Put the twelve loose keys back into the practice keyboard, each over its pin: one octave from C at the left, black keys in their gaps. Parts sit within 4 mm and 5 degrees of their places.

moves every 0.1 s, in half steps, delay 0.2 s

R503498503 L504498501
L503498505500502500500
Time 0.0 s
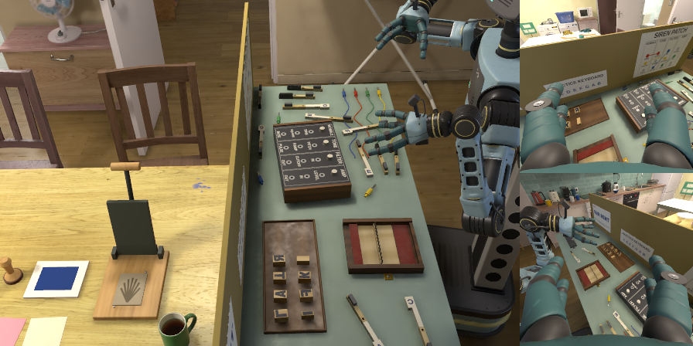C542 R594694598452539421416504554112t519434631i519566631m481566631r481434631e622729692 L567717527412535532536506593112t519566631i519434631m481434631r481566631e639769497

L500496515504508501500e505498497
R504500501 L500494533512518501500e510498494
L500488554524530502500e517496490
L503480573538542504500e526494486
L507466584555552502500e531492483
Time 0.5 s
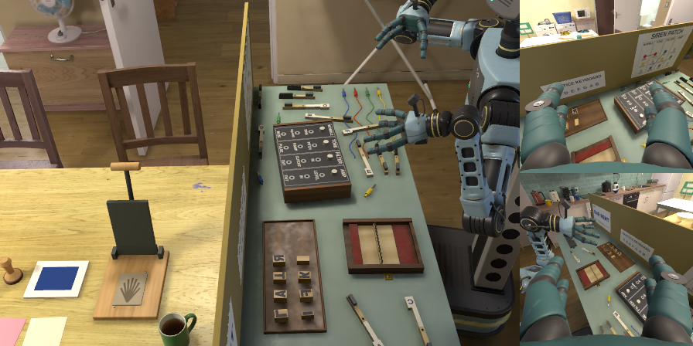C542 R594694598452539421416504554112t519434631i519566631m481566631r481434631e622729692 L567716529413534535539505592112t519566631i519434631m481434631r481566631e639768496

L510450586577558500500e538488481
L512428571599558495500e543484478
L502408538621550489500e548480475
L481396487641536477500e548476473
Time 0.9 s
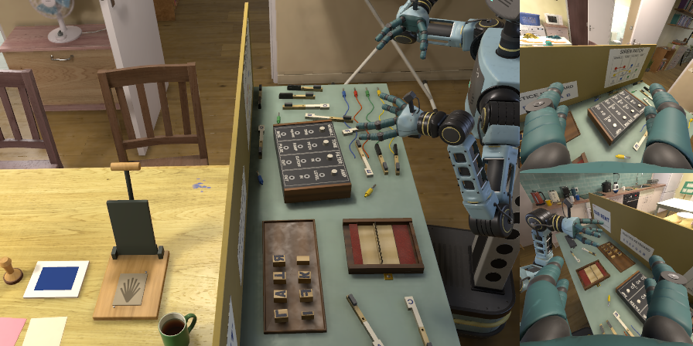C542 R594694598452539421416504554112t519434631i519566631m481566631r481434631e622729692 L568711544428517567564478574112t519566631i519434631m481434631r481566631e645766493

L447402426656518465500e548472473
L406432363665498448500e548468473
L367486306667476432500e546464475
L345560267663456417500e542462476
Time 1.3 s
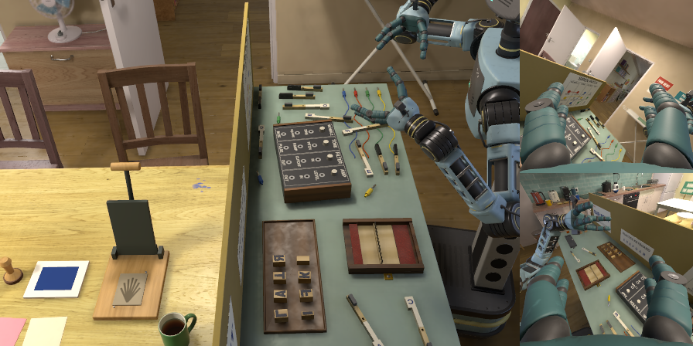C542 R594694598452539421416504554112t519434631i519566631m481566631r481434631e622729692 L566696545442476578570437533112t519566631i519434631m481434631r481566631e651763489

L345640248654442404500e537460479
L371710251639432396500e532460480
L413760274622428392500e528458480
L462786308603430391500e521460483
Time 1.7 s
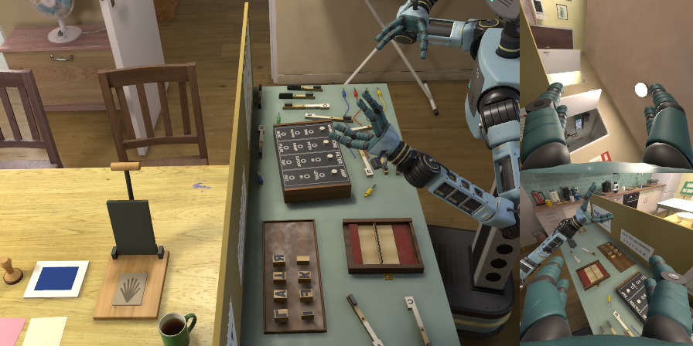C542 R594694598452539421416504554112t519434631i519566631m481566631r481434631e622729692 L540702506413456524533413463112t519566631i519434631m481434631r481566631e659755485

L505780348586436394500e514466485
L538750388569444404500e510468486
L553704425554456421500e505472489
L553650454539466440500
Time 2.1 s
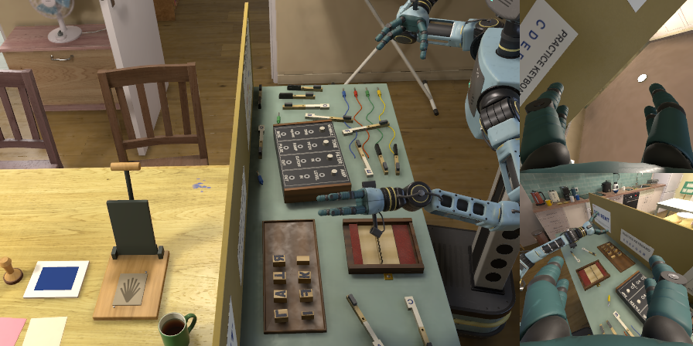C542 R594694598452539421416504554112t519434631i519566631m481566631r481434631e622729692 L532740477402503483510431428112t519566631i519434631m481434631r481566631e662751483

L540592475523478461500
L524546488
hold
L506504500
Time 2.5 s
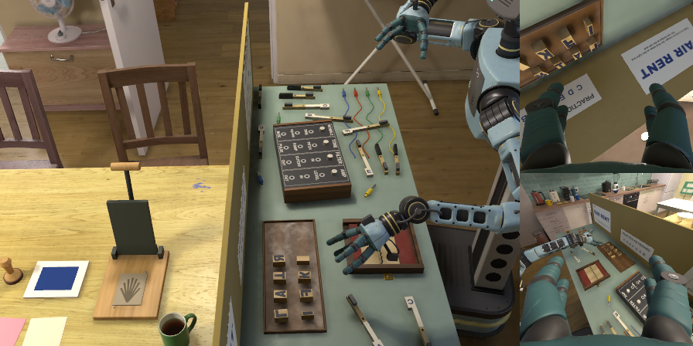C542 R594694598452539421416504554112t519434631i519566631m481566631r481434631e622729692 L540770467416545469505449414112t519566631i519434631m481434631r481566631e663748481

L504500501501500498500
hold
hold
L502496501502498499500t500492500i500508500m500508500r500492500
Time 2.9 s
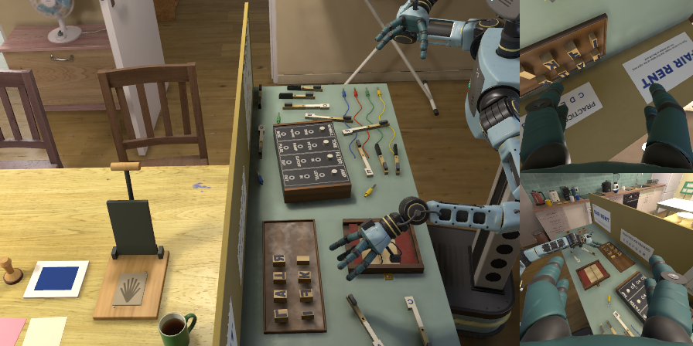C542 R594694598452539421416504554112t519434631i519566631m481566631r481434631e622729692 L541772466418547469504450414112t519566631i519434631m481434631r481566631e663747481

L502496501505496495500t500488500i500512500m500512500r500488500e491508502
L504496499511490490500t500489500i500511500m500511500r500488500
L505496497517486484500t500489500i500511500m500511500r500489500e478502498
L505494495522480479500t500489500i500511500m500511500r500489500
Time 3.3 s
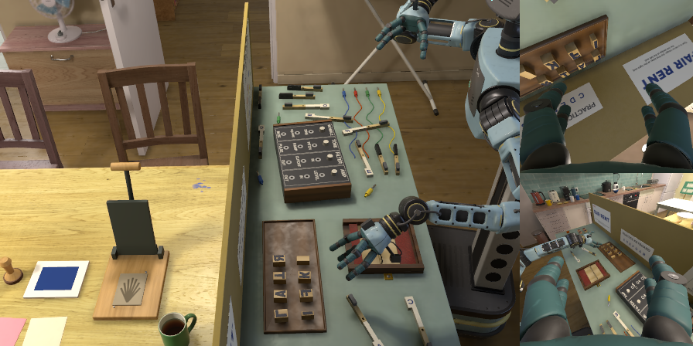C542 R594694598452539421416504554112t519434631i519566631m481566631r481434631e622729692 L541772466419549468504451413098t519557631i519443631m481443631r481557631e662748481

L506496493527478476500t500489500i500511500m500511500r500489500
L508500492531474475500t500489500i500511500m500511500r500489500
L508508492533474476500t500489500i500511500m500511500r500489500
L511522490533474478500t500489500i500511500m500511500r500489500
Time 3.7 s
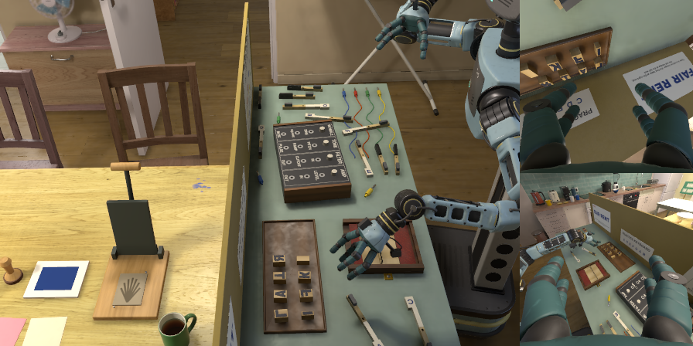C542 R594694598452539422416504554112t519434631i519566631m481566631r481434631e622729692 L541772465427560467508460409075t519545631i519453631m481453631r481546631e658747481

L511538490533474478500t500495500i500511500m500511500r500489500
L511554490534474480500t500495500i500505500m500505500r500495500
L511568490534474480500t500499500r500499500
L511574489536474483500t500492498i500509498m500509498r500491498
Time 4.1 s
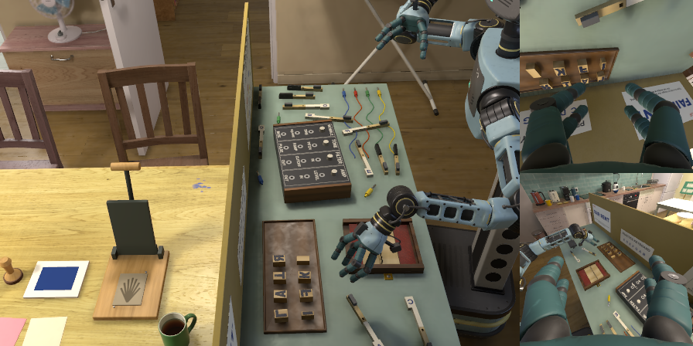C542 R594694598452539421416504554112t519434631i519566631m481566631r481434631e622729692 L543776463441575471518477404049t519533631i519467632m481467632r481532632e651742479

L513578489533476484500t500499499i500502499m500502499r500498499
L511572490530480487500t500494499i500510498m500510498r500490498
L510566494523484490500t500502501i500498501m500498501r500502501
L507550498516490494500i500498501m500498501e480482499
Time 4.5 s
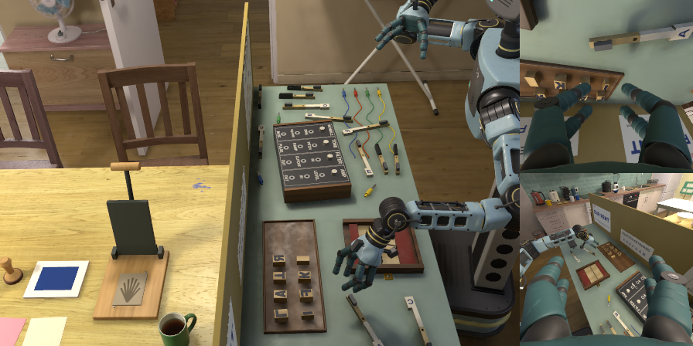C542 R594694598452539422416504554112t519434631i519566631m481566631r481434631e622729692 L544787462452585478529491405039t519527630i519472631m481472631r481528631e648741479

L504534499r500504501
Li500498500m500498500
L504506501
L504500501
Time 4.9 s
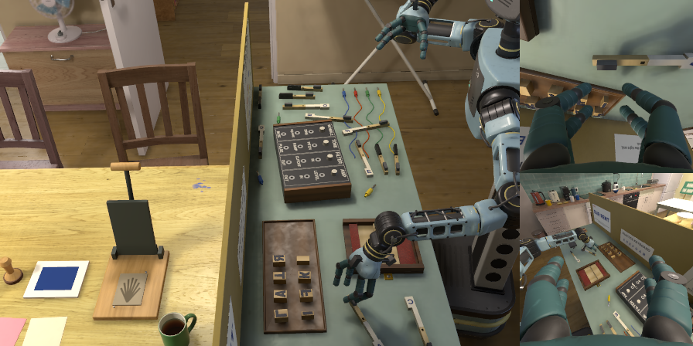C542 R594694598452539421416504554112t519434631i519566631m481566631r481434631e622729692 L545797461457589484535500406041t519529631i519472631m481472631r481529631e645738479

hold
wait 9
L505496503
hold
L505496503
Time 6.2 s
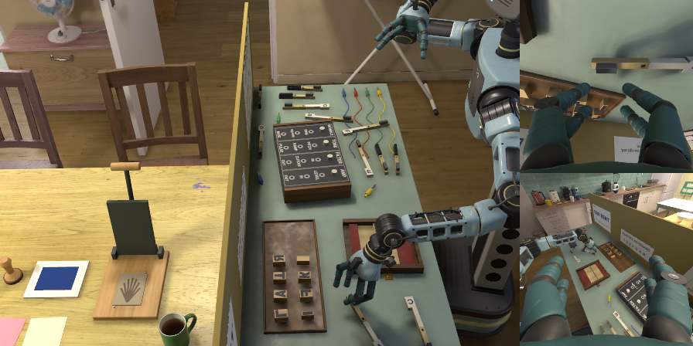C542 R594694598452539421416504554112t519434631i519566631m481566631r481434631e622729692 L545797461457589484535500406042t519529631i519471631m481471631r481529631e645738479

hold
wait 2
L504500501500498500500
L503504503
L503508503
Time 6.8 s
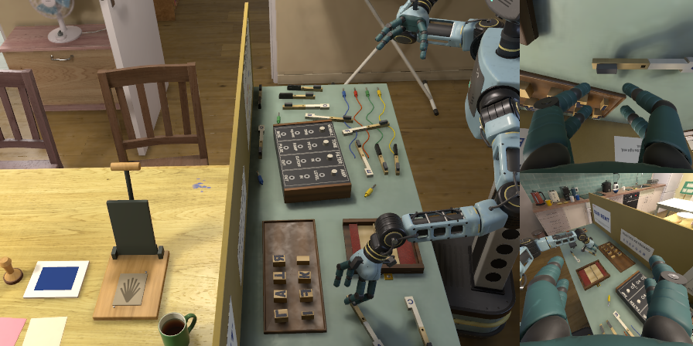C542 R594694598452539421416504554112t519434631i519566631m481566631r481434631e622729692 L546797461457589484535500406042t519529631i519471631m481471631r481529631e645738479

L503510503
L503512503
L505510503
L505510503
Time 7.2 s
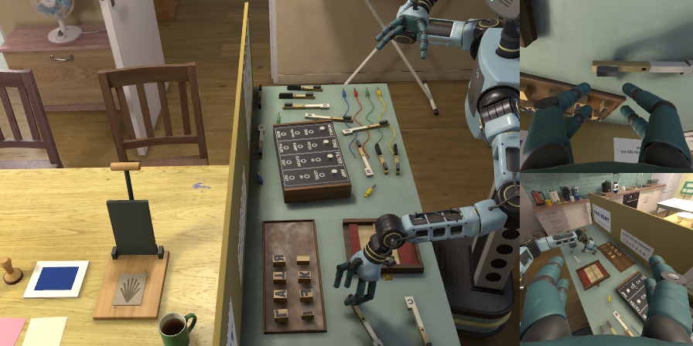C542 R594694598452539421416504554112t519434631i519566631m481566631r481434631e622729692 L546799461457589484536500407042t519529631i519471631m481471631r481529631e645738479

L506510502
L504512501
L504512501
L503510503
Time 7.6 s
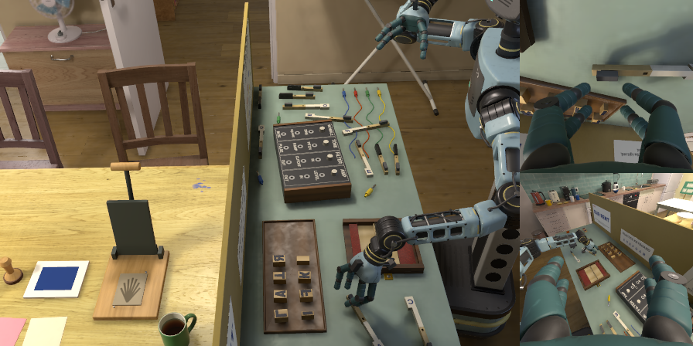C542 R594694598452539421416504554112t519434631i519566631m481566631r481434631e622729692 L546801461457589484536500407042t519529631i519471631m481471631r481529631e645739479

L503510503
L503510503
L502510501
L502508501
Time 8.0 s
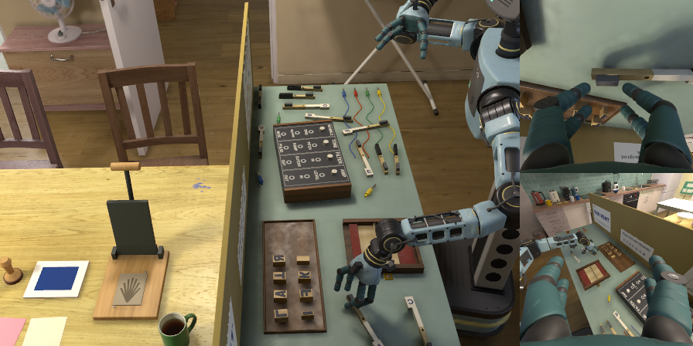C542 R594694598452539421416504554112t519434631i519566631m481566631r481434631e622729692 L546803462457589484536500407042t519529631i519471631m481471631r481529631e645739479

L504506501
L504504501
L504502501
L504502501
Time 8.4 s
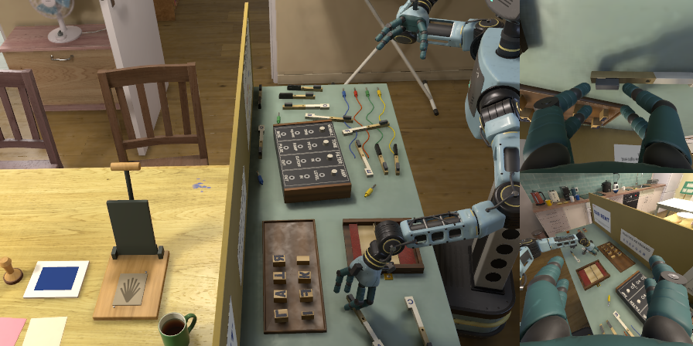C542 R594694598452539421416504554112t519434631i519566631m481566631r481434631e622729692 L546805462457589484536500407042t519529631i519471631m481471631r481529631e644739479

hold
L501502502
L501502502
hold
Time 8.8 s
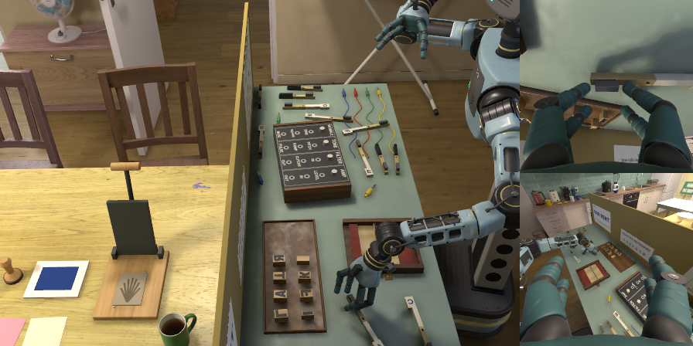C542 R594694598452539421416504554112t519434631i519566631m481566631r481434631e622729692 L546805462457589484536500407042t519529631i519471631m481471631r481529631e644739479

L504504501
L502498501
hold
hold
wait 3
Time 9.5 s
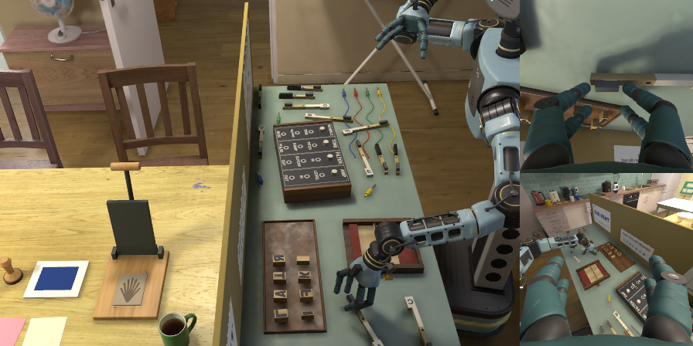C542 R594694598452539421416504554112t519434631i519566631m481566631r481434631e622729692 L546805461458589483536500407042t519529631i519471631m481471631r481529631e644738479

L503496503
Lt500494500i500506500m500506500r500494500
Lt500488500i500512500m500512500r500488500
Lt500488500i500512500m500512500r500488500
Lt500497499i500505499m500505499r500494499
Lt500495497i500510496m500507497r500493497
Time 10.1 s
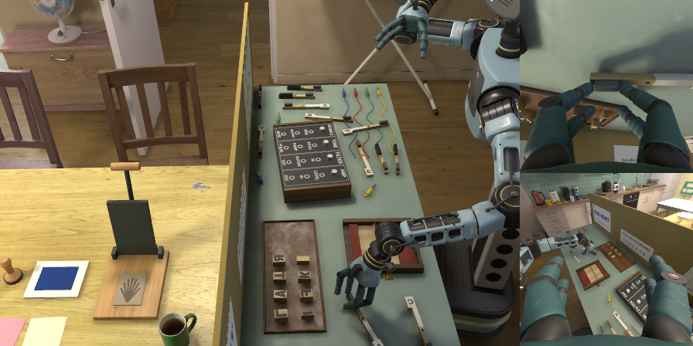C542 R594694598452539421416504554112t519434631i519566631m481566631r481434631e622729692 L546805462457589484536500407028t519522631i519477631m481478631r481522631e644739479

Lt500492496i500515494m500510495r500489495
Lt500491497
Lt500489497i500515495m500508497r500492497
Lm500504499r500496499
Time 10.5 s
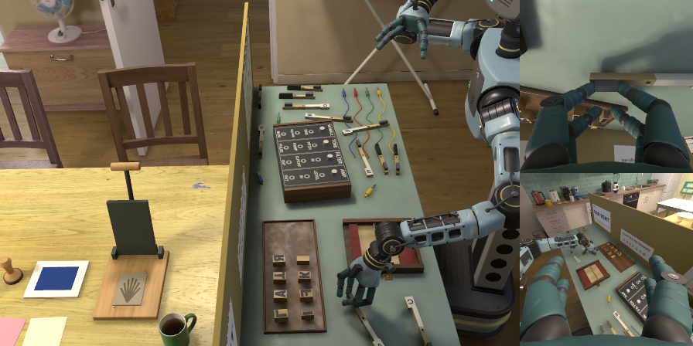C542 R594694598452539421416504554112t519434631i519566631m481566631r481434631e622729692 L546805462457589484536500407026t519521630i519479631m481489627r481510627e644739479

L504490501
L504482501
L504472501
L504464501498498499500
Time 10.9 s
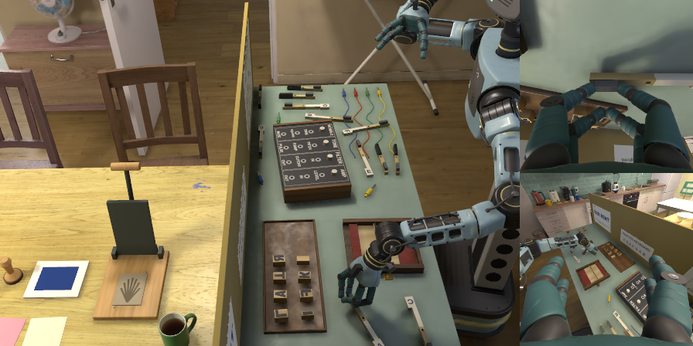C542 R594694598452539421416504554112t519434631i519566631m481566631r481434631e622729692 L546805462457589484536500407026t519521630i519479631m481492626r481507627e644739479

L501462502
L503466503
L502474501500500500500
hold
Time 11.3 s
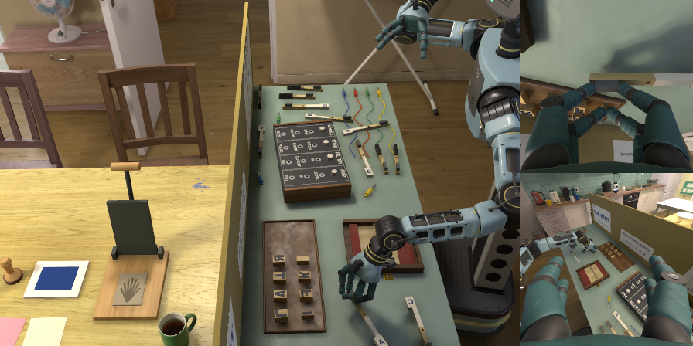C542 R594694598452539421416504554112t519434631i519566631m481566631r481434631e622729692 L546800462458589483537500407026t519521630i519479631m481492626r481507627e645739479

hold
hold
hold
L503490503
L503482505500498500500
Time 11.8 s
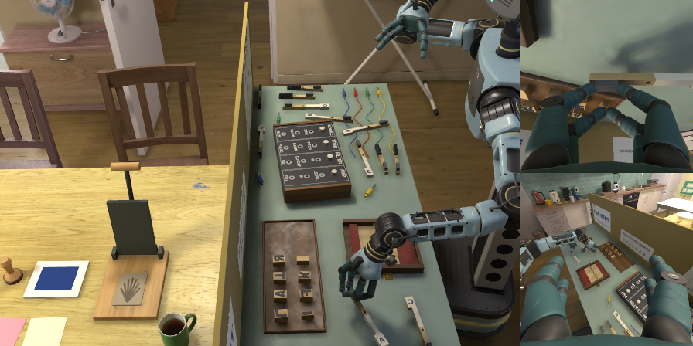C542 R594694598452539421416504554112t519434631i519566631m481566631r481434631e622729692 L546798461458589483537500407026t519521630i519479631m481492626r481507627e646739479

L505472514500494500500
L508468525500486500500
L511472544499476502500
L515480560499466502500
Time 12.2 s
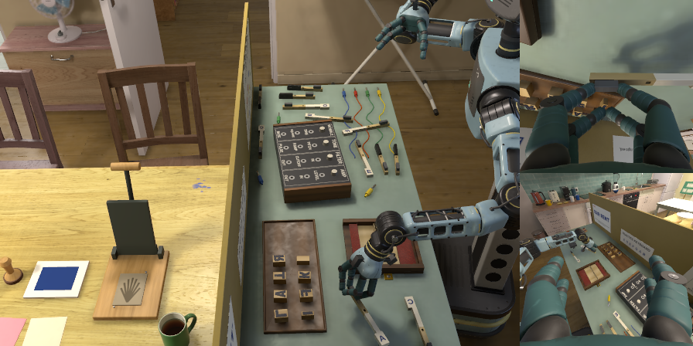C542 R594694598452539421416504554112t519434631i519566631m481566631r481434631e622729692 L546795462458589483538500408026t519521631i519479631m481492626r481507627e646740479

L518490573500460500500
L520496582500454500500
L521498586500452500500
L520496588500452500500e457452499
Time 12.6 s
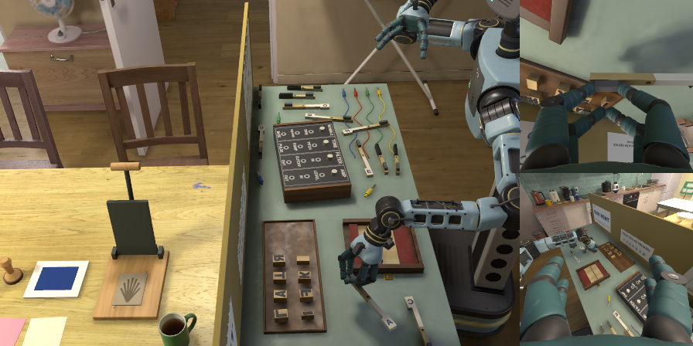C542 R594694598452539421416504554112t519434631i519566631m481566631r481434631e622729692 L548793470460589476551500414026t519521631i519479631m481492626r481507627e647740479

L520496588500452500500
L522498589500452500500
L523498587500450500500
L523498585502450501500
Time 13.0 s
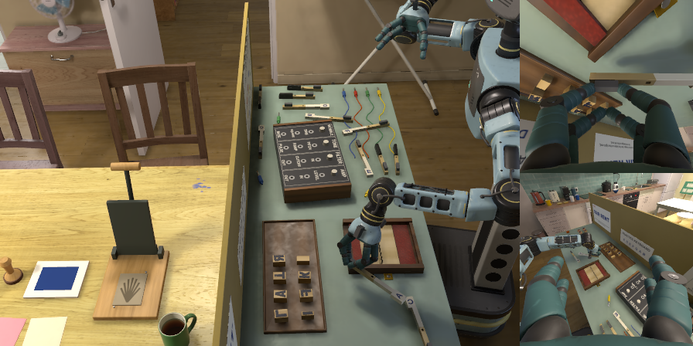C542 R594694598452539422416504554112t519434631i519566631m481566631r481434631e622729692 L551792483468589466572500430026t519521631i519479631m481492626r481507627e641734479

L523498585502450501500
L525498587502450499500
L524498589502450499500
L523500593502450499500
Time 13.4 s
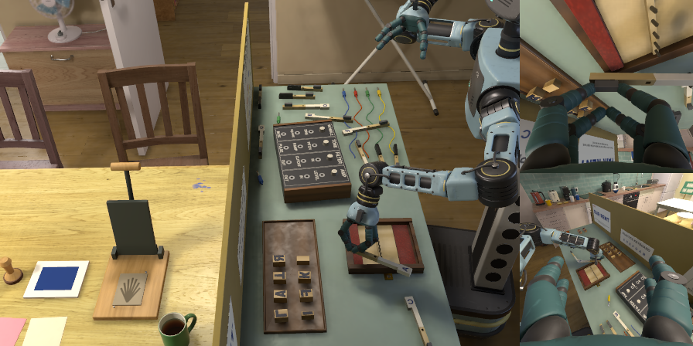C542 R594694598452539422416504554112t519434631i519566631m481566631r481434631e622729692 L555792498479588458589500455026t519521631i519479631m481492626r481507627e626715484

L522500591502452501500
L521500586502454501500
L518498573502462499500e442468561
L516498558502470499500
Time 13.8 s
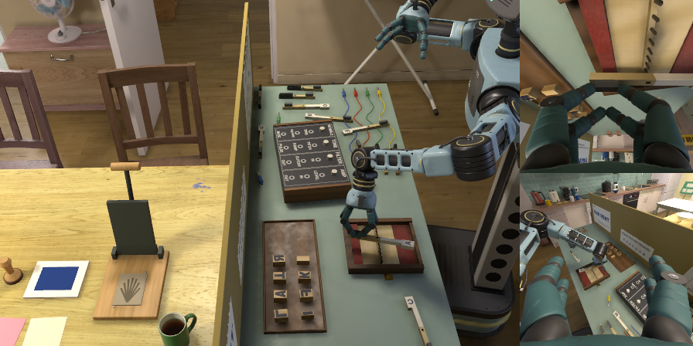C542 R594694598452539422416504554112t519434631i519566631m481566631r481434631e622729692 L558793510489588454597500477026t519521631i519479631m481492626r481507627e616708492

L511498538502480499500
L506498522
hold
hold
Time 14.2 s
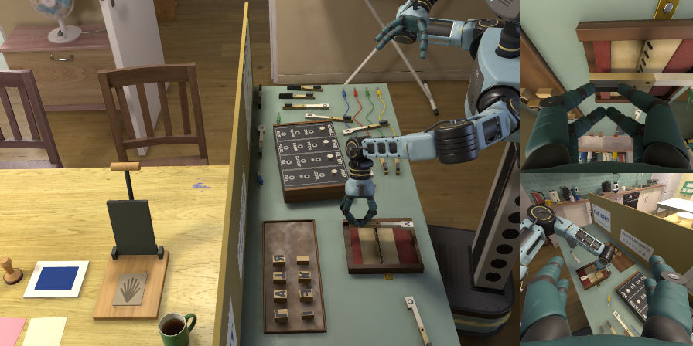C542 R594694598452539422416504554112t519434631i519566631m481566631r481434631e622729692 L560793520498588453600500496026t519521631i519479631m481492626r481507627e609704500

hold
hold
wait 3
L502500501
L502504501
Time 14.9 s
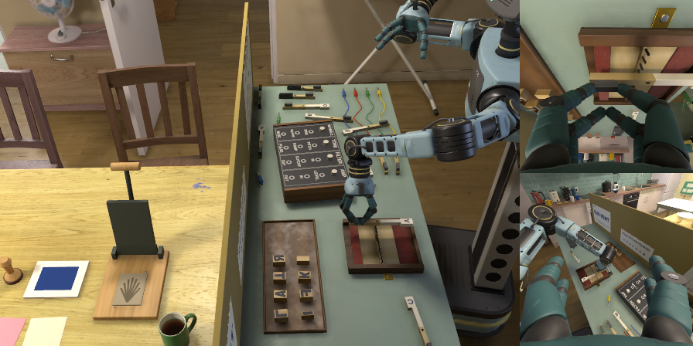C542 R594694598452539421416504554112t519434631i519566631m481566631r481434631e622729692 L560793521499589454600499498026t519521631i519479631m481492626r481507627e608703500

L502508499
L502510499501500498500
L502512501
L502512501499500496500
L501514502e484496521
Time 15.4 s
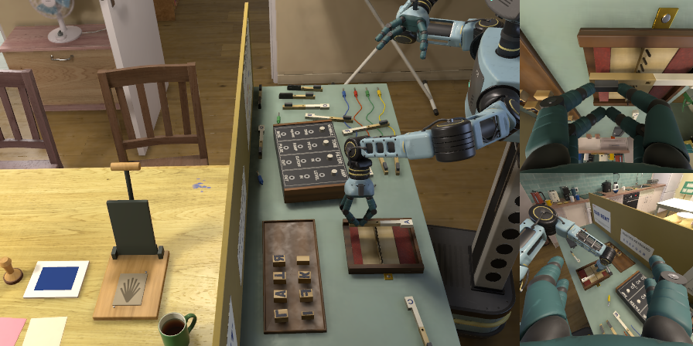C542 R594694598452539421416504554112t519434631i519566631m481566631r481434631e622729692 L560794520500589454600499498026t519521631i519479631m481492626r481507627e608704501

L501514502e486490521
L501512502e486492521
L502512501e490496514
L504512501
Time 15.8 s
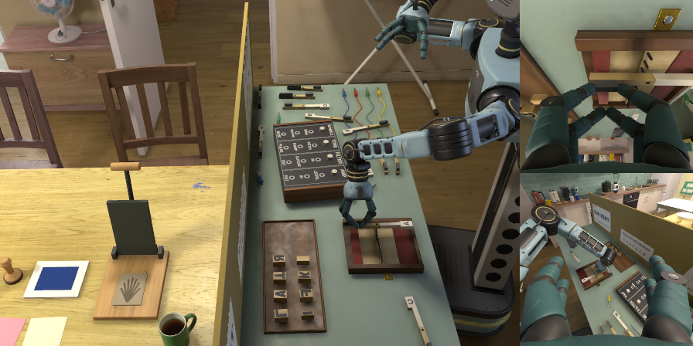C542 R594694598452539422416504554112t519434631i519566631m481566631r481434631e622729692 L560796520501589454600497498026t519521631i519479631m481492626r481507627e606704503

L504512499501500502500
L504512501
L504512501501500504500
L504510501500500506500
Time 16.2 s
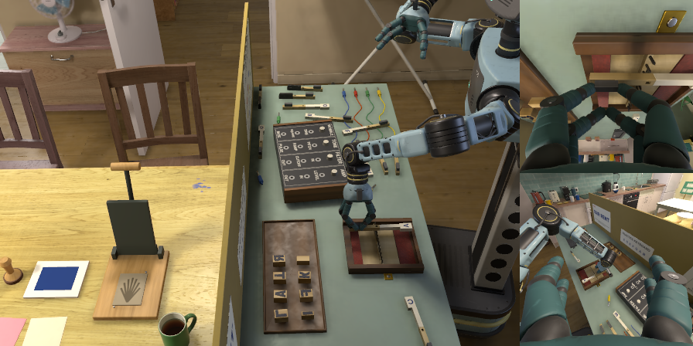C542 R594694598452539421416504554112t519434631i519566631m481566631r481434631e622729692 L560799520501589454600497498026t519521631i519479631m481492626r481507627e605703504

L504506501
hold
hold
hold
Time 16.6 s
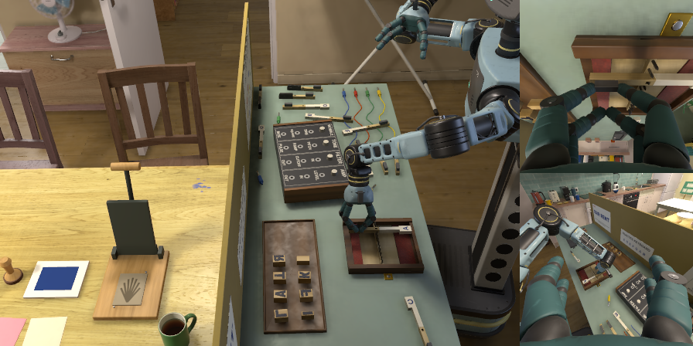C542 R594694598452539421416504554112t519434631i519566631m481566631r481434631e622729692 L561801520499589454600500498026t519521630i519479631m481492626r481507627e605704504

Lt500494499i500510497
Lt500499500i500503500m500501500r500499500
Lt500502500i500499500m500498500r500502500
Lt500504500i500497500m500496500r500504500
Lt500506500i500494500m500490501r500510501
Lt500507500i500494500m500487503r500514503
Lt500507500i500498500m500487503r500514503
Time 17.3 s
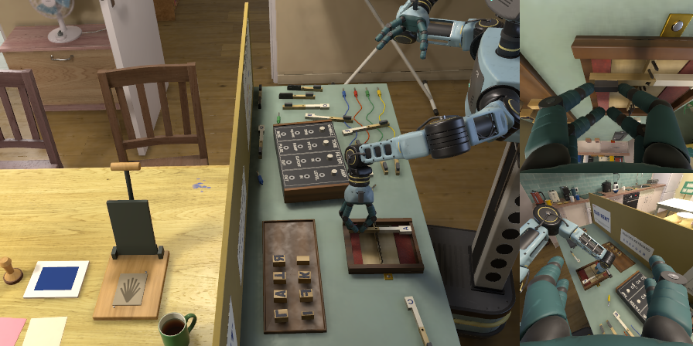C542 R594694598452539421416504554112t519434631i519566631m481566631r481434631e622729692 L561801520498589454600501498031t518523631i519476631m481490627r481509627e605704504

Lt500506501m500490503r500511503
L502496501t500506501i500499500m500492502r500509502
L502490501t501506500m500494501
L503482497500498500500t501504500
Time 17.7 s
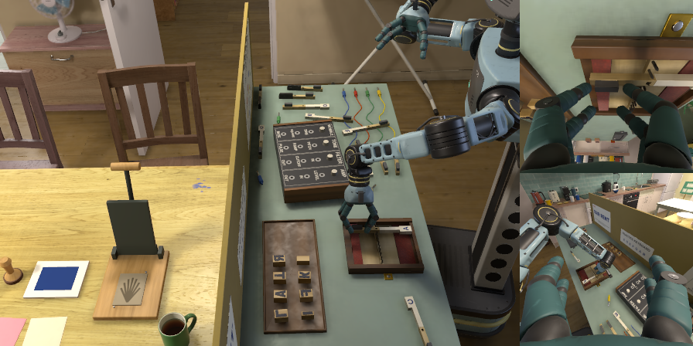C542 R594694598452539421416504554112t519434631i519566631m481566631r481434631e622729692 L561801520499589454600500498042t518531631i519472631m481475630r481525631e605704504

L507470487502492501500t500498500i500499500r500502500
L513464473506486500500t500495500
L521470454513476499500
L527480439518468501500t500497500
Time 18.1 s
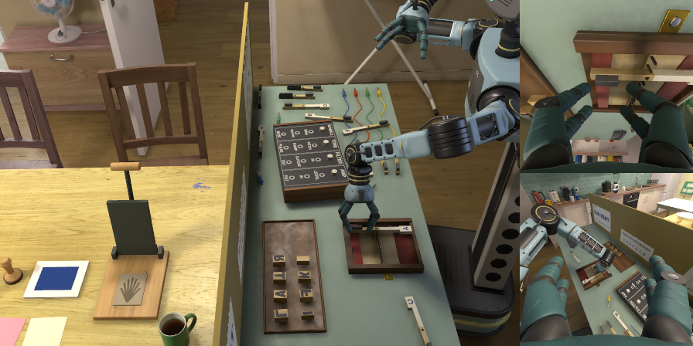C542 R594694598452539421416504554112t519434631i519566631m481566631r481434631e622729692 L561798519499589455600501500046t519533631i519471631m481472631r481529631e606703503

L530492425522460504500
L534498418524458504500
L535502416523456506500
L535502414523456508500
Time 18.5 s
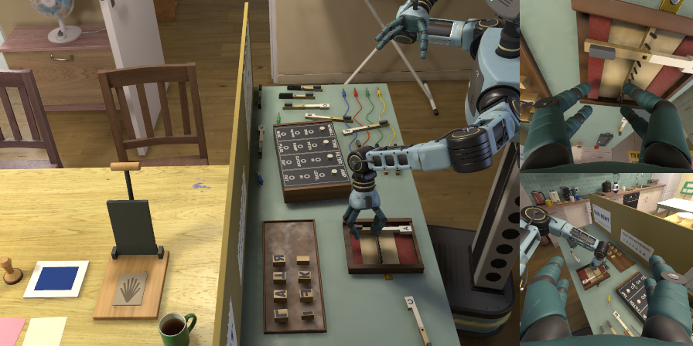C542 R594694598452539421416504554112t519434631i519566631m481566631r481434631e622729692 L565795510506593465599501517042t519529631i519471631m481471631r481529631e615705493

L534504418523456508500
L533506422522456510500
L535508422520456509500
L537506417518454511500
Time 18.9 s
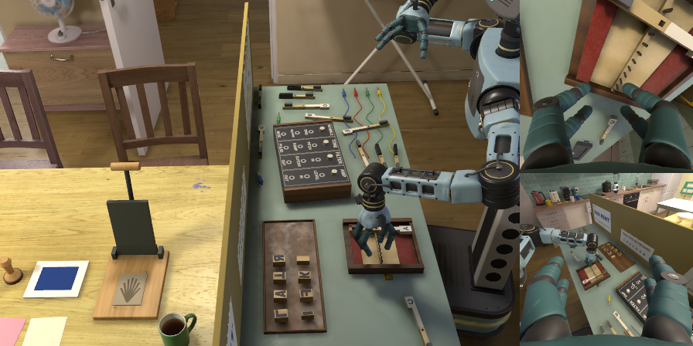C542 R594694597452539421416504554112t519434631i519566631m481566631r481434631e622729692 L570795495508598482590501543042t519529631i519471631m481471631r481529631e637731480

L538502413517454513500
L536500410517454515500
L535498408517454515500
L533498407514454516500
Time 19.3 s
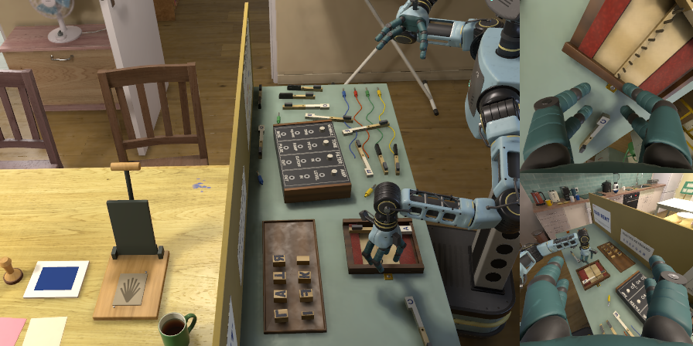C542 R594694598452539421416504554112t519434631i519566631m481566631r481434631e622729692 L574796484505600494579500561042t519529631i519471631m481471631r481529631e646746481

L530498409514454518500
L530498411511454520500
L530496411511454520500e530520510
L530494409511454521500e525514507
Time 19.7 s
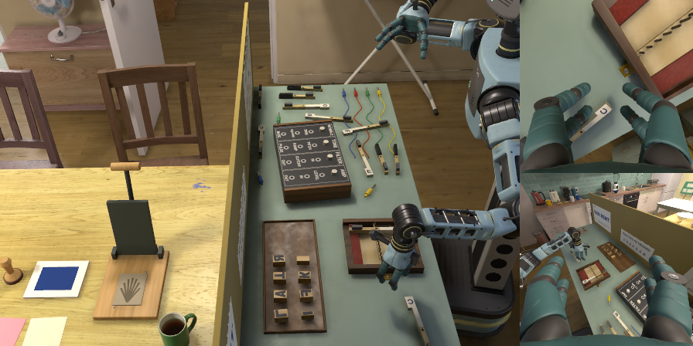C542 R594694598452539421416504554112t519434631i519566631m481566631r481434631e622729692 L579796469494600505560500580042t519529631i519471631m481471631r481529631e655755484

L529494406509454521500
L529494406508454523500
L527494406506454524500
L526492408504454524500
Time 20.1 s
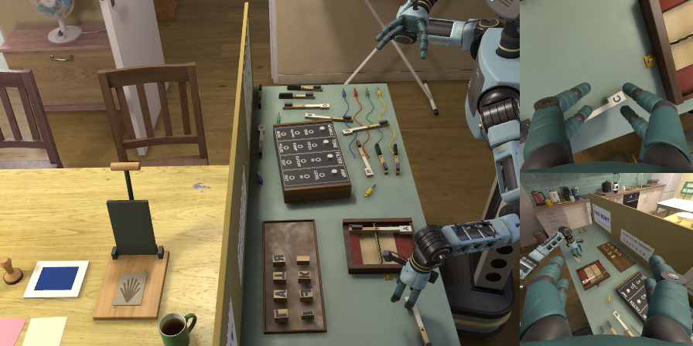C542 R594694598452539421416504554112t519434631i519566631m481566631r481434631e622729692 L582796456483598508541499591042t519529631i519471631m481471631r481529631e658757485

L529492406502454525500
L529492406502454525500
L528492408500456525500
L527494414500458523500
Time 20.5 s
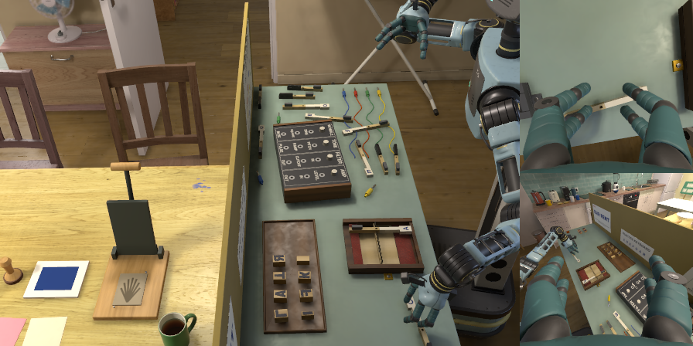C542 R594694598452539421416504554112t519434631i519566631m481566631r481434631e622729692 L586795440467594505514499599042t519529631i519471631m481471631r481529631e660759487

L523498428497464518500
L517504444496472514500
L512506464496482509500
L507506481
